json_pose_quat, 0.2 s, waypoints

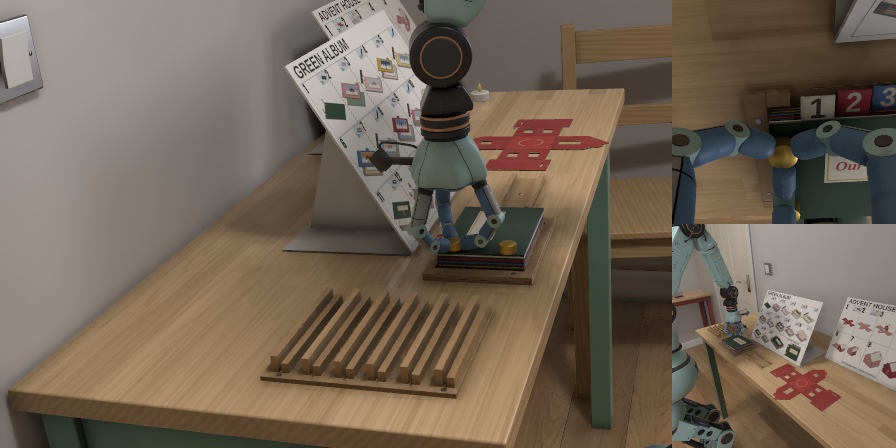R 327 75 33, 0 0 -100, -56 -83 0, 15, tips 0 -16 131, 12 7 131, -14 8 132. Base. Camera 34 1152 503, 36 -86 -35, -93 -34 -11
{"arm": {"position": [0.327, 0.075, 0.033], "rotation": [0.001, -0.956, 0.294, -0.001], "gripper": 0.015, "thumb": [0.000, -0.016, 0.131], "index": [0.012, 0.007, 0.131], "middle": [-0.014, 0.008, 0.132]}, "base": [0.000, 0.000, 0.000]}

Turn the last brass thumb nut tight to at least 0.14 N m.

{"arm": {"position": [0.327, 0.075, 0.034], "rotation": [0.004, -0.875, 0.484, -0.003], "gripper": 0.001, "thumb": [0.000, -0.010, 0.128], "index": [0.004, 0.004, 0.126], "middle": [-0.006, 0.002, 0.126]}}
